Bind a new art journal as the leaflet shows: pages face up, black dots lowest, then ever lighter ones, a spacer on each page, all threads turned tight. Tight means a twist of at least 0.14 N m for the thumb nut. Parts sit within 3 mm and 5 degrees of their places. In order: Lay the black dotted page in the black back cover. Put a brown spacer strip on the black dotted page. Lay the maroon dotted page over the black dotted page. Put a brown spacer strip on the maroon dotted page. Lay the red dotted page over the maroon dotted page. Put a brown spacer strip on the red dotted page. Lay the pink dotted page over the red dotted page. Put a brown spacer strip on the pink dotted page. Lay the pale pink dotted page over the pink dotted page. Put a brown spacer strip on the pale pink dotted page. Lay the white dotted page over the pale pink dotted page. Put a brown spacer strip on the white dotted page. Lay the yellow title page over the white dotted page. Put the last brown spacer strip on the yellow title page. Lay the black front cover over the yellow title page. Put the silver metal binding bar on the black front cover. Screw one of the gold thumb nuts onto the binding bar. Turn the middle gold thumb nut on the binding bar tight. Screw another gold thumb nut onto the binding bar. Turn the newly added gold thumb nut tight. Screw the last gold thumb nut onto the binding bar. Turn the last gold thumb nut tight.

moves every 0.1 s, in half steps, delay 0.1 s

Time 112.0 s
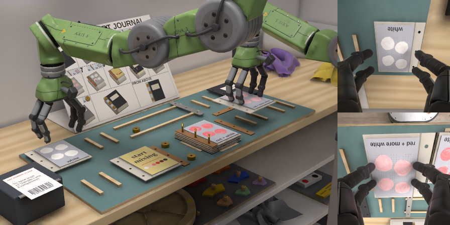C523 R551633598500600501426501432067t519459647i518542647m482542647r482457647e609586549 L427637551500600500425500433075t518545647i518455647m482454646r482545647e492569510

R408516411
R425518428497500503500
R449516451
R475510474
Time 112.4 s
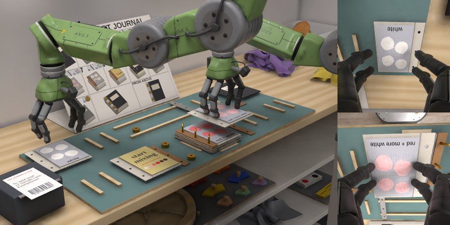C523 R533636581501600501426502433067t519459647i518542647m482542647r482457647e602588551 L427637551500600500425500433075t518545647i518455647m482454646r482545647e492569510

hold
hold
hold
hold
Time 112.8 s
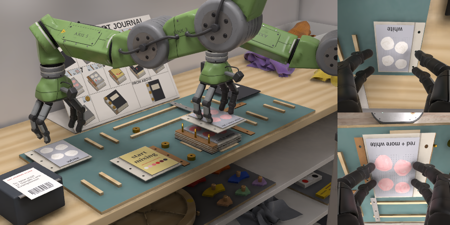C523 R529637578500600500426500433067t519459647i518542647m482542647r482457647e601589551 L427637551500600500425500433075t518545647i518455647m482454646r482545647e492569510

hold
R492498493
R483500486
R480500483
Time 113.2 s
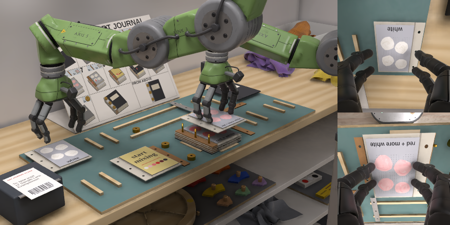C523 R529637578500600500426500433067t519459647i518542647m482542647r482457647e600589551 L427637551500600500425500433075t518545647i518455647m482454646r482545647e492569510

R486502485
R492502491
hold
R501502498
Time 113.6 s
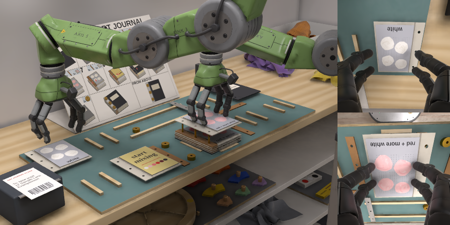C523 R525638575500600500426500433067t519459647i518542647m482542647r482457647e598589551 L426637551500600500425500433075t518545647i518455647m482454646r482545647e492569510

R503502500
R503506500
R503508500
R501510498
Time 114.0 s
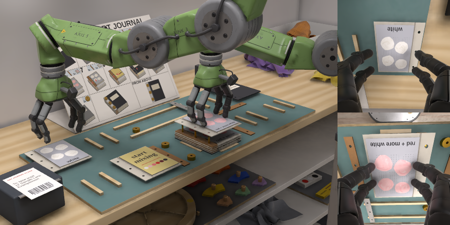C523 R525639575500600500426500433067t519459647i518542647m482542647r482457647e598589551 L427637551500600500425500433075t518545647i518455647m482454646r482545647e492569510

R501512498
R503510500
R502508501
hold
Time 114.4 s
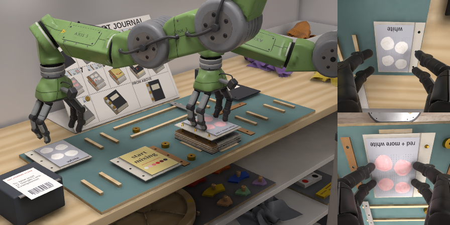C523 R525641575500600500426500433067t519459647i518542647m482542647r482457647e598590551 L427637551500600500425500433075t518545647i518455647m482454646r482545647e492569510

hold
hold
hold
R503504500
R504510498
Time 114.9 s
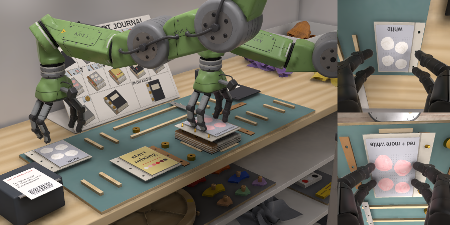C523 R525642575500600500426500433067t519459647i518542647m482542647r482457647e598590551 L427637551500600500425500433075t518545647i518455647m482454646r482545647e492569510

R504514498
R503512500
R503508500
R503504500
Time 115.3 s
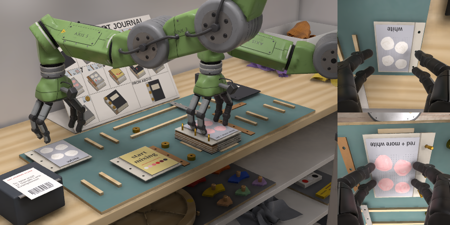C523 R525645575500600500426500433067t519459647i518542647m482542647r482457647e598591551 L427637551500600500425500433075t518545647i518455647m482454646r482545647e492569510

hold
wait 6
R504498498t500515498i500475496m500475496r500524496
R504496498t500507499i500486498m500486498r500514498
R503496500t500498500i500499500m500499500r500502500
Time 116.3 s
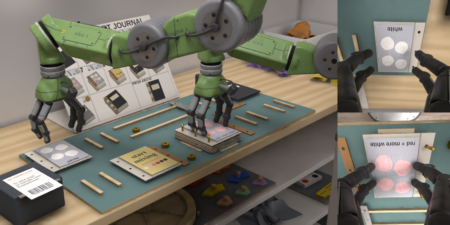C523 R525645574500600500426500433067t519459647i518542647m482542647r482457647e599591551 L427637551500600500425500433075t518545647i518455647m482454646r482545647e492569510

R502494501t500495500i500504500m500504500r500497500
R503492500t500494500
R503486500i500505500m500505500r500497500
R503478500t500498500i500502500m500502500
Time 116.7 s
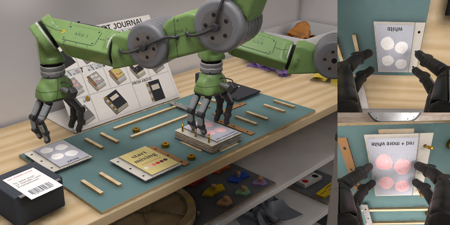C523 R526644574500600500426500433075t519455647i518545647m482545647r482455647e599591551 L427637551500600500425500433075t518545647i518455647m482454646r482545647e492569510

R500470500
R501468498
R503472500
R503482500
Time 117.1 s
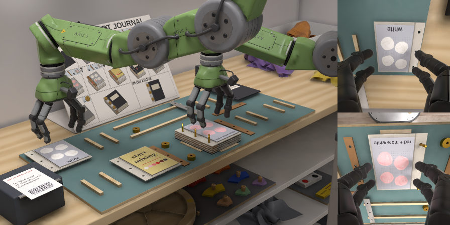C523 R525638574500600500426500433077t519454647i518546647m482546647r482454647e598589551 L427637551500600500425500433075t518545647i518455647m482454646r482545647e492569510

hold
hold
hold
R512496508t500506500i500494500m500495500r500505500
R523492520t500512500i500489500m500489500r500511500
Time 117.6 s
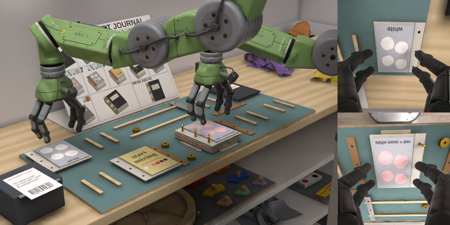C523 R525636575500600500426500433077t519454647i518546647m482546647r482454647e598589551 L427637551500600500425500433075t518545647i518455647m482454646r482545647e492569510

R543490539t500512500i500488500m500488500r500512500
R561490555t500512500i500488500m500488500r500512500
R572498564t500512500i500488500m500488500r500512500
R570506563t500512500i500488500m500488500r500512500e529492493 Le499500502
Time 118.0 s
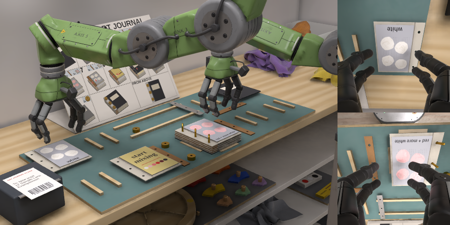C523 R535635583499600500426499433050t519468647i518533647m482533647r482467647e603588551 L427637551500600500425500433075t518545647i518455647m482454646r482545647e492569510

R553510548t500512500i500488500m500488500r500513500
R533508529t500502499i500497499m500497499r500503499
R515506513t500506499i500492498m500491498r500509498
Rt500503500i500496500m500496500r500504500
